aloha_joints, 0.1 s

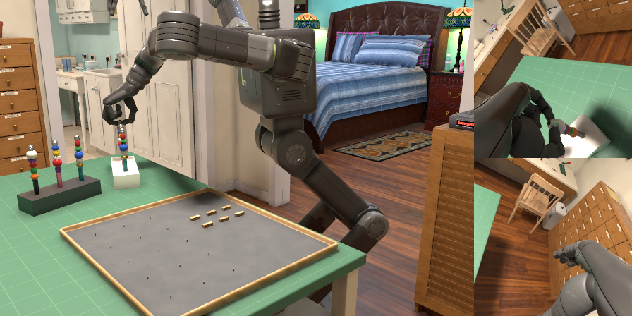R joints 3 128 32 92 120 -77 21, 417 -370 478, 0 0 -100, 100 0 0, 96, tips 15 -12 123, 21 106 124, 4 106 125, -13 107 122, -28 104 102. L joints 107 19 -105 107 62 -71 86, 481 -12 142, -1 1 -100, -98 18 1, 3, tips 18 -34 106, 19 -58 107, 7 -45 62, -10 -42 56, -22 -42 51. Torso joints 259. Base. Camera 479 1350 423, -24 -93 -28, -97 26 -1
[1.875, 0.334, -1.829, 1.876, 1.075, -1.240, 1.503, 0.03, 0.018, -0.034, 0.106, 0.019, -0.058, 0.107, 0.007, -0.045, 0.062, -0.010, -0.042, 0.056, -0.022, -0.042, 0.051, 0.051, 2.239, 0.550, 1.600, 2.088, -1.349, 0.363, 1.00, 0.015, -0.012, 0.123, 0.021, 0.106, 0.124, 0.004, 0.106, 0.125, -0.013, 0.107, 0.122, -0.028, 0.104, 0.102, 0.259, 0.000, 0.000, 0.000]

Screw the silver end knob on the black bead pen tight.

[1.865, 0.440, -1.834, 1.862, 1.178, -0.945, 1.005, 0.00, 0.018, -0.036, 0.104, 0.019, -0.054, 0.105, 0.007, -0.045, 0.062, -0.011, -0.042, 0.057, -0.021, -0.041, 0.051, 0.052, 2.239, 0.550, 1.597, 2.088, -1.351, 0.361, 1.00, 0.015, -0.012, 0.123, 0.021, 0.106, 0.124, 0.004, 0.106, 0.125, -0.013, 0.107, 0.122, -0.028, 0.104, 0.102, 0.258, 0.000, 0.000, 0.000]
